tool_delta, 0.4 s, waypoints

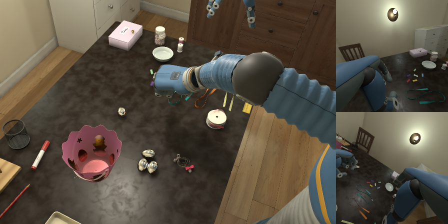R 317 767 1257, 0 100 0, -92 0 38, 154, tips 26 -17 196, 37 167 199, 7 168 200, -22 168 194. L 81 965 1012, 9 92 38, 94 5 -34, 22, tips 29 -38 179, 31 -102 179, 11 -70 120, -18 -65 107. Camera 1139, 5 74 67, 100 -6 0

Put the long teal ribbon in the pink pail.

R500500500 L540511608502504500488t500488496i501504499m500500499r500500499
